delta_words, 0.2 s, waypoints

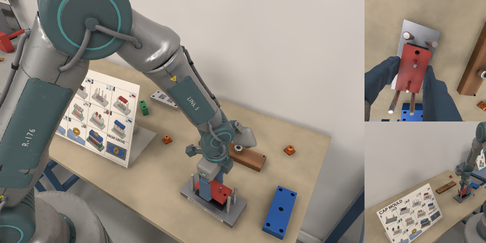R 65 685 454, 6 99 9, 61 -11 78, 51. Base. Camera 758, -4 69 72, 100 6 0

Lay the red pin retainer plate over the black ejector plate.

R left 1 down 2 near 1 tipaway 0 close 10 B500500500
